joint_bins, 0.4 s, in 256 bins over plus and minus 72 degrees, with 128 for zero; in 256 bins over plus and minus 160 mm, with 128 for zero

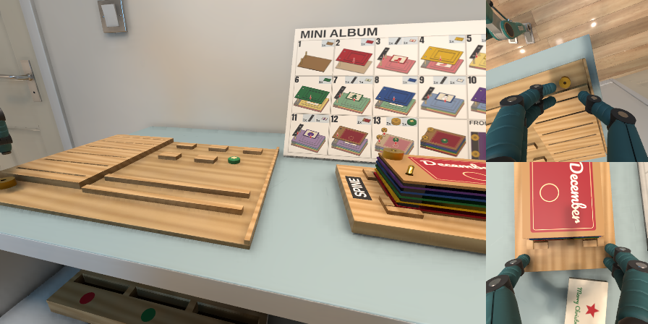R joints 90 58 -69 81 107 -75 24, 554 -149 896, -7 37 -93, 97 25 3, 114, tips 0 -66 145, 12 65 147, -12 65 146. L joints 78 134 -82 125 107 -63 -88, 266 512 934, 2 0 -100, 9 100 0, 33, tips 0 26 145, 12 -24 147, -12 -24 146. Torso joints 442. Base. Head 30 21. Camera 185 47 1020, 81 47 -36, 50 -87 0

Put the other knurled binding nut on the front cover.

128 128 128 128 128 128 128 226 128 128 128 128 128 128 128 128 128 126 127 126 128 126 131 137 66 128 128 128 128 128 128 128 128 128 128 128 128 128 128 128
